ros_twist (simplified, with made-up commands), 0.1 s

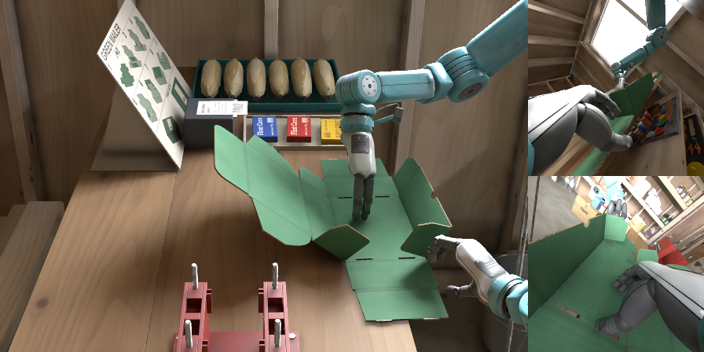R 470 -58 17, 1 1 -100, 7 100 1, 66, tips 17 5 124, 21 85 125, 4 86 125. L 356 177 22, 36 -62 -70, -36 60 -72, 44, tips 15 -17 125, 21 -76 125, 4 -76 125. Base. Camera 668 1201 772, -1 -88 -48, -100 1 0

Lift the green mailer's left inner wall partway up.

right_twist: {linear: {x: 0.000, y: 0.000, z: 0.000}, angular: {x: 0.00, y: 0.00, z: 0.00}}
right_gripper: {position: 0.063}
right_thumb: {thumb_x: 0.000, thumb_y: 0.000, thumb_z: 0.000}
right_index: {index_x: 0.000, index_y: 0.000, index_z: 0.000}
right_middle: {middle_x: 0.000, middle_y: 0.000, middle_z: 0.000}
left_twist: {linear: {x: 0.028, y: -0.013, z: -0.033}, angular: {x: -0.08, y: -0.06, z: 0.04}}
left_gripper: {position: 0.044}
left_thumb: {thumb_x: 0.000, thumb_y: 0.000, thumb_z: 0.000}
left_index: {index_x: 0.000, index_y: 0.000, index_z: 0.000}
left_middle: {middle_x: 0.000, middle_y: 0.000, middle_z: 0.000}
cmd_vel: {linear: {x: 0.000, y: 0.000}, angular: {z: 0.00}}
